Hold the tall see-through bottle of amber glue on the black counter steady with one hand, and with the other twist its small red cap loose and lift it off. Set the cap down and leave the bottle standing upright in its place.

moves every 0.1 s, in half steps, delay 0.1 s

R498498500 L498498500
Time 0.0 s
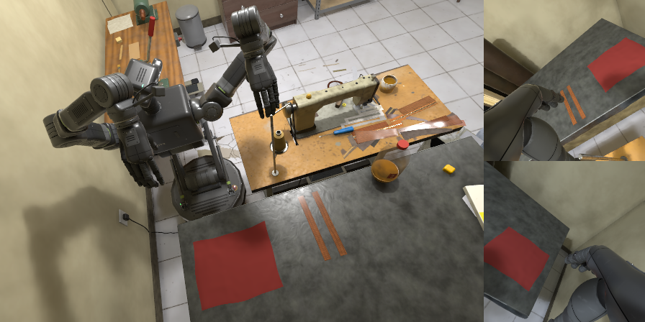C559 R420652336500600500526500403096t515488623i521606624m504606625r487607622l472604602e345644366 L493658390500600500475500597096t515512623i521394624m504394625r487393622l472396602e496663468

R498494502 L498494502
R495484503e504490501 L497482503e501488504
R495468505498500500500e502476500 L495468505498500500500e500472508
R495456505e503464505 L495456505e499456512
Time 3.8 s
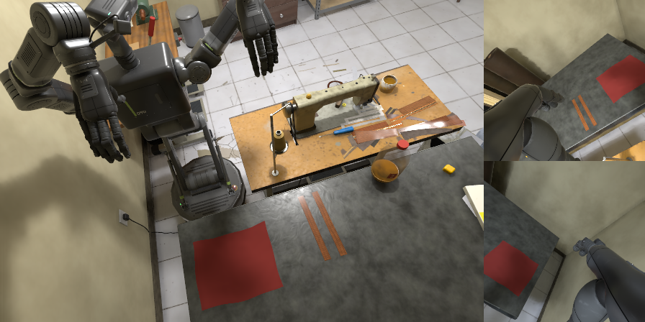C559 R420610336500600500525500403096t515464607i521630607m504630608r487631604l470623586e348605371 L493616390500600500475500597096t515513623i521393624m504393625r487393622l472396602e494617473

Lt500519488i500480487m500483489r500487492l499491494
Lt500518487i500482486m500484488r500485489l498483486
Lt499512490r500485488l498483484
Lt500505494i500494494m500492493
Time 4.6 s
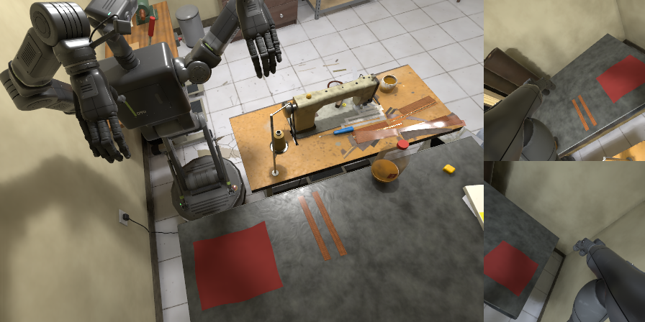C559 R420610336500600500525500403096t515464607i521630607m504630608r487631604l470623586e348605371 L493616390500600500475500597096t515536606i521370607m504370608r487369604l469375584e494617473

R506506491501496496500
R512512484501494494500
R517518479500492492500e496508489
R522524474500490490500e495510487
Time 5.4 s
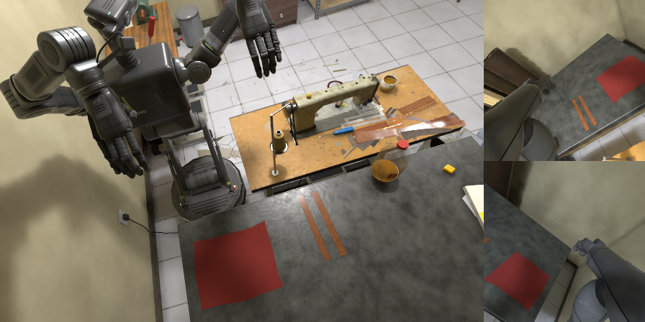C559 R430619328512599503537498407096t515464607i521630607m504630608r487631604l470623586e346610364 L493616390500600500475500597096t515536606i521370607m504370608r487369605l469375584e494617473

R546554461506482475500e487530468
R548560461507482471500e485534464
R547562463507484467500e482538463
R543566464510486465500e480542463
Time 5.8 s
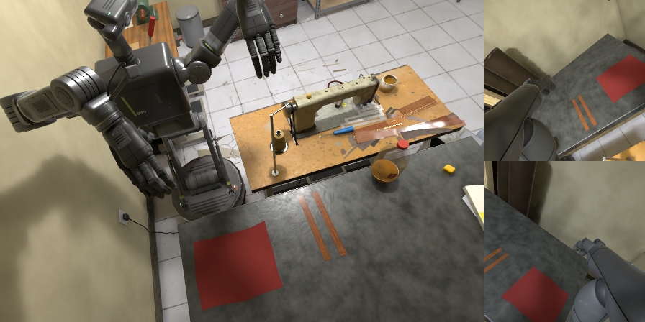C559 R441631320529595510548494413096t515464607i521630607m504630608r487631604l470623586e343617357 L493616390500600500475500597096t515536606i521370607m504370608r487369605l469375584e494617473

R540570468512486464500e478546462
R536572467515488460500e475548464
R530572468516492456500e475550464
R521574468516498456500e473556465
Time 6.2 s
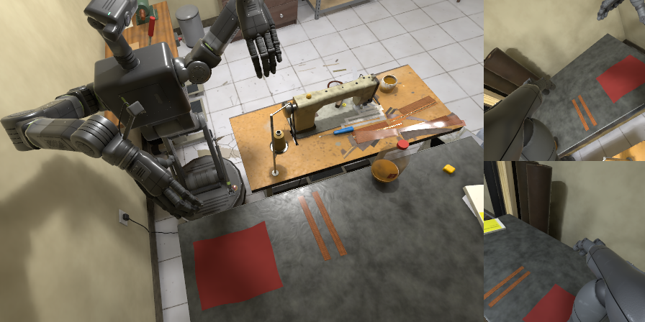C559 R451646313554581523554488417096t515464607i521630607m504630608r487631604l470623586e338627349 L493616390500600500475500597096t515536606i521370607m504370608r487369605l469375584e494617473

R513576468518502455500e472556467
R503578466518504455500e472558469
R492574463518510455500e471558473
R482576461518514457500e470560477
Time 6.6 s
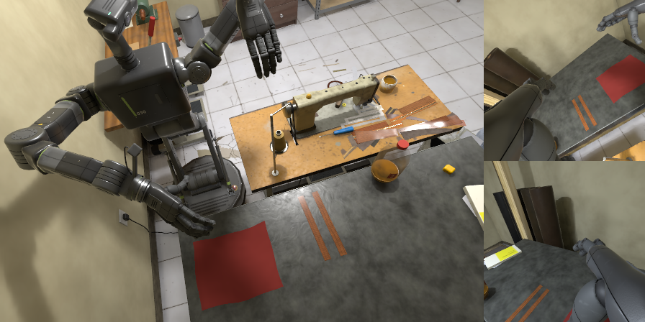C559 R453662306577556530547482413096t515464607i521630607m504630608r487631604l470623586e332639343 L493616390500600500475500597096t515536606i521370607m504370608r487369605l469375584e494617473

R472578461519518459500
R462580461517524461500
R449584460516528463500e472556486
R441582460516530467500e474556488
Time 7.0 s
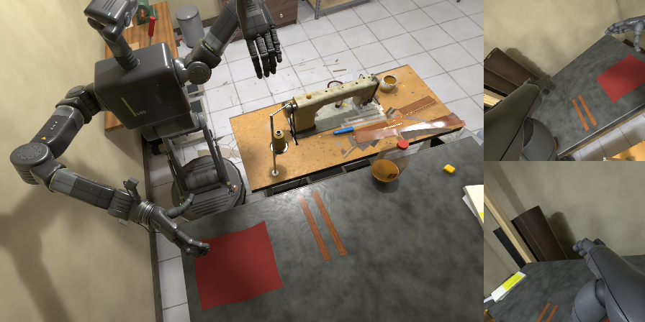C559 R448675299592532524531483406096t515464607i521630607m504630608r487631604l470623586e326650339 L493616390500600500475500597096t515536606i521370607m504370608r487369605l469375584e494617473

R433586461515532470500
R428584466514534474500
R422582472513534478500e474548496
R421578476510534482500e478540499
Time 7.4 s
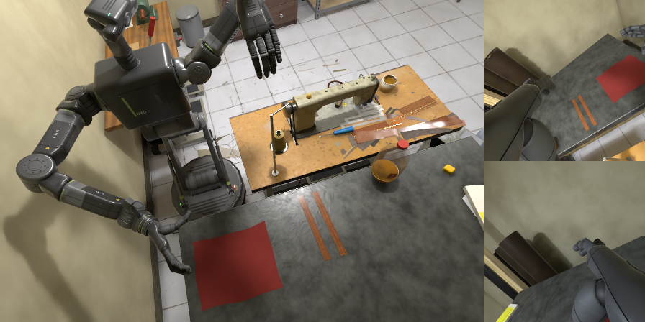C559 R433695290600510501502491400096t515464607i521630607m504630608r487631604l470623586e320661338 L493616390500600500475500597096t515536606i521370607m504370608r487369605l469375584e494617473

R422574483507532485500e482536500
R423572487507532487500e479540502
R428564492506528491500e481534502
R433556495506526493500e485528503
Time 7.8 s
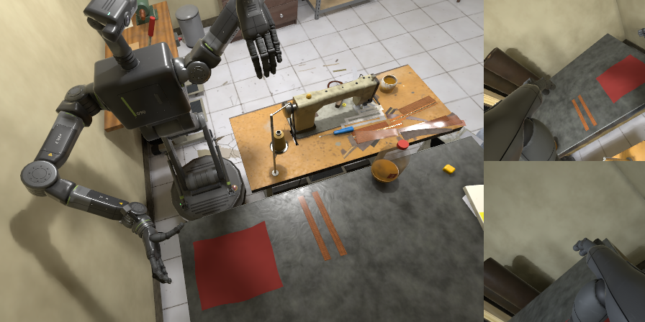C559 R419708286598502481481496402096t515464607i521630607m504630608r487631604l470623586e316669338 L493616390500600500475500597096t515536606i521370607m504370608r487369605l469375584e494617473

R441546497505522495500e485524503
R451538499503518497500e491520502
R461530502502514498500
R473518502502510500500
